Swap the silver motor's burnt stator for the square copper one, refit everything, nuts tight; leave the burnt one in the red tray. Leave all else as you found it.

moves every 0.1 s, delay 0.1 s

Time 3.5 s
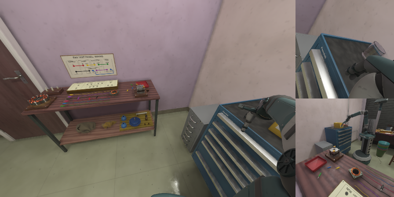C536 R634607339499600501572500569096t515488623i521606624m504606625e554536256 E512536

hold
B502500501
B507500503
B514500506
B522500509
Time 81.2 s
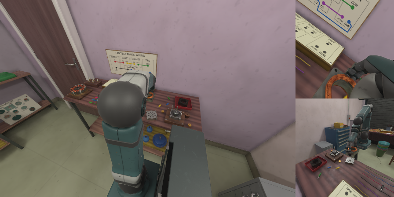C539 R501615403487599505537500593081t516500625i521595626m503596626e489535289 E428539

B437500500
B441500500
B446500500
B452500500
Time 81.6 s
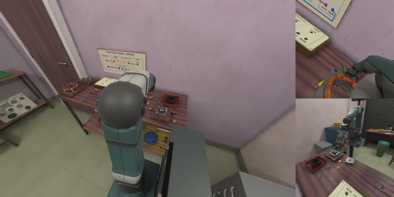C539 R501615403487599505537500593081t516500625i521595626m503596626e485535290 E428539

B458500500
B465500499
B473500499
B480500500
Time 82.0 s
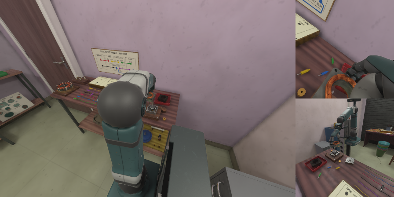C539 R501615403487599505537500593081t516500625i521595626m503596626e485535290 E428539

B488500500
hold
hold
hold
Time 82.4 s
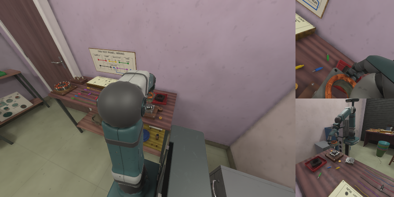C539 R501615403487599505537500593081t516500625i521595626m503596626e485535290 E428539

hold
hold
hold
R501506500
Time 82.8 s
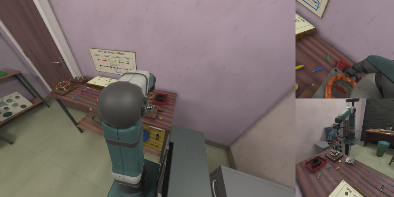C539 R501615403487599505537500593081t516500625i521595626m503596626e485535290 E428539

R503515501500499499500
R503520501
R502520500500499499500t501533498
R501517499500499499500
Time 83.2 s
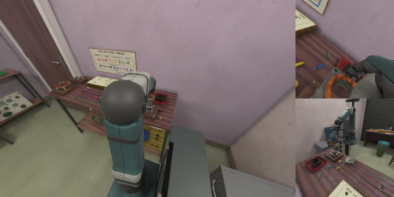C539 R502623403488599505536500593081t516500625i521595626m503596626e486535293 E428539

R500513499
R500506500
hold
hold
